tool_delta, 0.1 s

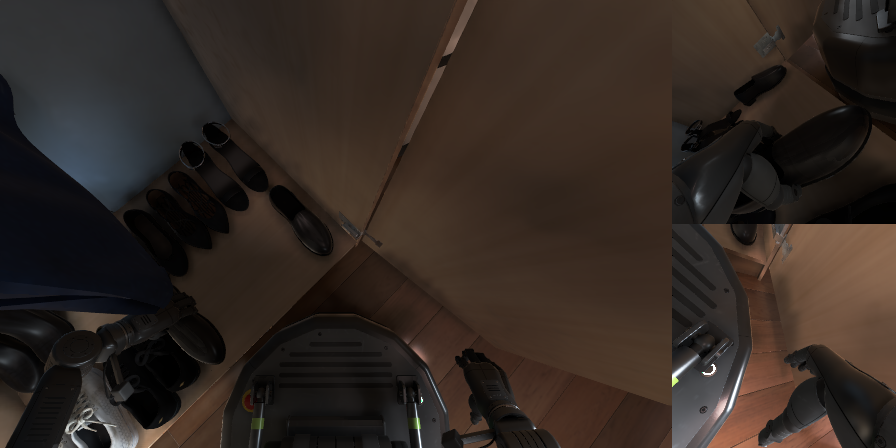R 289 701 -196, 13 93 -34, -1 34 94, 96, tips 15 -12 123, 21 104 125, 4 106 125, -13 106 122, -28 102 104. L -389 764 -60, -5 100 -5, -75 -7 -66, 53, tips 15 -12 124, 21 -81 125, 4 -80 125, -12 -80 122, -27 -88 110. Base. Head 0 46. Camera 872, 0 97 24, 100 0 0

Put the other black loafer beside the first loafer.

R500500500500500500500t500500500i500501500r500500500l500502499 L499466498500503501485t501462490i500523495m501513497r500506499l500499500 B500500500
